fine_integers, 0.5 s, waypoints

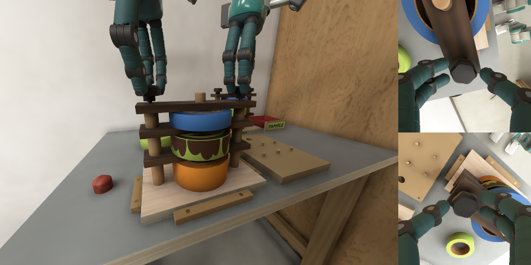R 402 -227 1016, 0 -1 -100, -59 81 -1, 39, tips 0 -28 146, 12 27 147, -12 27 147. L 413 -56 1018, 0 1 -100, -92 39 1, 39, tips 0 29 146, 12 -28 147, -12 -27 147. Base. Head -25 18. Camera 188 -39 1011, 86 -39 -32, -42 -91 0
40211,-22712,101575,-9708,29874,-111,3855,0,-2818,14559,1151,2748,14654,-1151,2747,14699,41343,-5643,101765,-17359,26132,146,3896,0,2859,14575,1152,-2793,14724,-1152,-2702,14693,0,0,0,-4280,3226

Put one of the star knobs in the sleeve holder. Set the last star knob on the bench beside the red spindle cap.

40177,-22684,101507,14,31431,-84,3852,0,-2824,14554,1151,2759,14648,-1152,2801,14693,41422,-5581,101700,-8383,30276,106,3909,0,2864,14570,1152,-2804,14718,-1152,-2715,14694,1,-2,0,-4286,3227
